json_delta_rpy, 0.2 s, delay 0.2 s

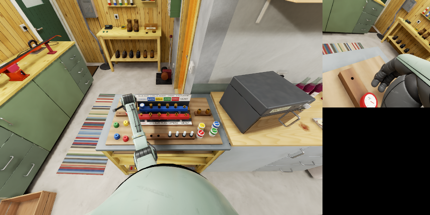R 673 353 952, 3 2 -100, 83 56 3, 50, tips 20 22 148, 31 91 150, 9 91 150, -13 48 80. Base. Head 7 49. Camera 107 10 1680, 65 8 -75, 12 -99 0

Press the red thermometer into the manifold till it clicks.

{"arm": {"position": {"x": 0.2, "y": -1.5, "z": -3.4}, "grip": 0.40, "thumb": {"thumb_x": -0.8, "thumb_y": 2.9, "thumb_z": 0.0}, "index": {"index_x": 0.7, "index_y": -2.9, "index_z": 0.0}, "middle": {"middle_x": 0.0, "middle_y": -4.0, "middle_z": 0.0}}}
